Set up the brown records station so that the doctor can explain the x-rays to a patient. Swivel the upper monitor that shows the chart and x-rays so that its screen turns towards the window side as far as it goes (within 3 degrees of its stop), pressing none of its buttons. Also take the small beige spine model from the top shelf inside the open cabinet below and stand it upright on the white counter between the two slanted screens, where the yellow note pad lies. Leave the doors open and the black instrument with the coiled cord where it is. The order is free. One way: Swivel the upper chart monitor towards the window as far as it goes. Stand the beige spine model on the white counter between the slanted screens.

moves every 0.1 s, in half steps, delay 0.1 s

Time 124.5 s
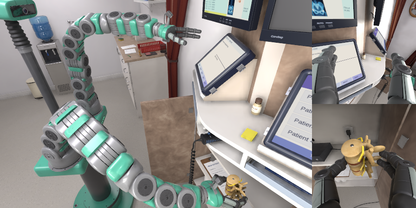C533 R561665342589535528530500405068t500456646i512543647m488539647e456599336 L533545438583517448447500415126t500575646i512426647m488426647e413530488

R435412498500496500500e433418492
R441406505502496499500e436418502
R452402510
R459398512502500499500 L500500500
R468398517
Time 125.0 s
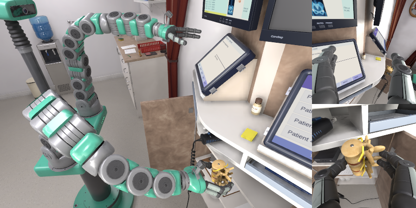C533 R545641343589534529531500405068t500456646i512543647m488539647e438578335 L533545438584517448447500415126t500575646i512426647m488426647e412530488

R475394517500502500500
R482394519500502500500
R490392526
R501398534502502499500e487432561
R513402546
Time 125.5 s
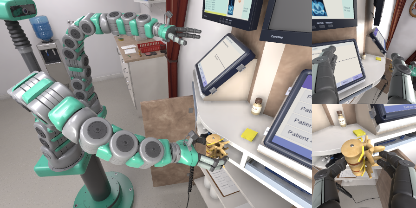C533 R540613349590534528530500405068t500456646i512543647m488539647e427558345 L533545438584517448447500415126t500575646i512426647m488426647e413530488

R528420559500500500500
R542438574500500503500
R549462583500500503500
R553480585
R553494578498498501500
